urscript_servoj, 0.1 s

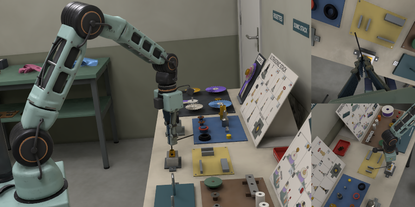R joints -8 28 18 101 -10 53 -164, 483 186 84, 0 0 -100, 26 -97 0, 3. Torso joints 274. Base. Camera 131 -1048 646, 23 92 -31, 96 -27 -10
servoj([-0.1409, 0.4829, 0.3192, 1.7645, -0.1818, 0.9242, -2.8638])
rq_move(249)
set_torso([0.274])
set_base([0.000, 0.000, 0.0000])

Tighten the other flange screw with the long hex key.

servoj([-0.1418, 0.4875, 0.3181, 1.7672, -0.1839, 0.9171, -2.8613])
rq_move(255)
